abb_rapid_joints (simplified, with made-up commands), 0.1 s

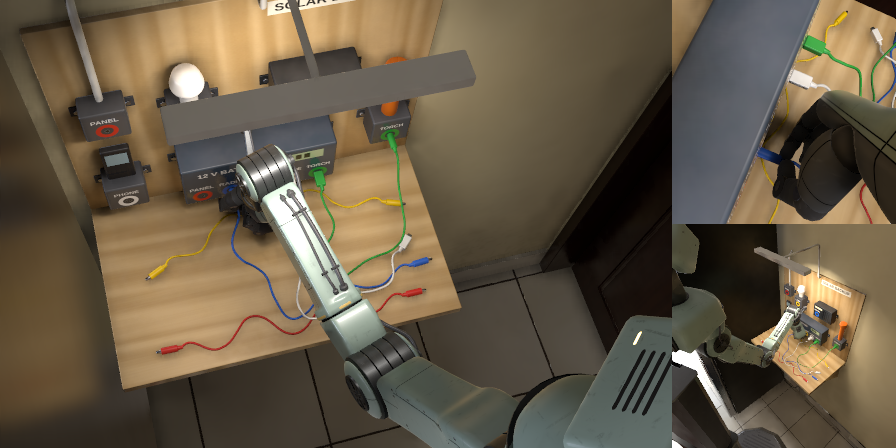R joints 7 29 79 -2 -98 120, 726 -66 992, 50 43 -75, -37 -67 -64, 0, tips 20 47 128, 25 66 132, 8 52 83, -14 49 74. Torso joints 789. Base. Camera 134 317 2405, 29 -32 -90, -64 -76 7
MoveAbsJ [7.3,29.0,79.4,-2.0,-97.8,119.6], v10, fine, tool0;
g_MoveTo 0.0;
Set_thumb [20.0,46.8,128.3];
Set_index [24.8,65.7,131.5];
Set_middle [8.3,52.5,83.4];
Set_ring [-13.5,49.2,74.0];
Set_torso [789.2];
Set_base [0.0,0.0,0.0];

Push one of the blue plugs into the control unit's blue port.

MoveAbsJ [7.3,29.1,79.1,-1.9,-97.5,119.5], v20, fine, tool0;
Set_thumb [23.0,44.8,127.3];
Set_index [24.7,66.7,129.5];
Set_middle [8.3,52.5,86.4];
Set_ring [-13.5,48.2,78.0];
Set_base [0.1,0.0,0.0];
